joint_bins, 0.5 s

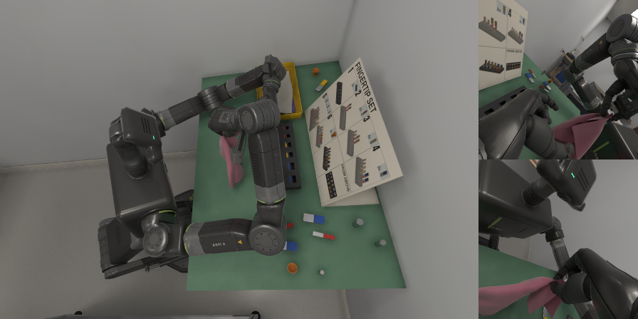R joints 116 23 -49 88 136 -97 -49, 392 -26 248, 2 27 -96, -71 68 17, 0, tips 15 42 124, 16 57 125, 7 45 63, -10 43 56, -22 41 51. L joints 95 13 -43 56 135 -103 24, 501 15 185, -95 -26 -19, -29 95 9, 44, tips 15 -6 124, 15 -88 126, 6 -43 74, -10 -40 66, -21 -39 60. Torso joints 118. Base. Camera 366 -441 846, 5 46 -89, 92 -38 -14

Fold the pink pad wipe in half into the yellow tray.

128 128 128 128 128 128 128 0 128 128 128 128 128 128 128 128 128 128 128 128 128 128 128 121 129 127 151 131 132 143 119 128 128 128 128 128 128 128 128 128 128 128 128 128 128 128 128 128 128 128
